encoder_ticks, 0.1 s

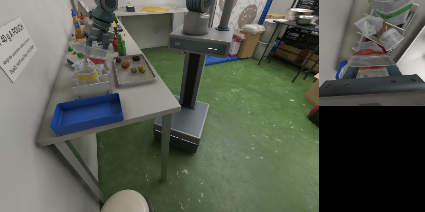R joints 24 38 -8 104 -7 16 -97, 559 -326 973, 27 -30 -91, -90 24 -35, 63. Torso joints 602. Base. Camera 1029 191 1236, -69 -30 -66, -40 92 0
2327,2482,1954,3231,1972,2225,949,63,602,0,0,2048

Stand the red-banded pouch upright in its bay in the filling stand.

2390,2529,2011,3090,2015,2420,870,65,602,0,0,2048
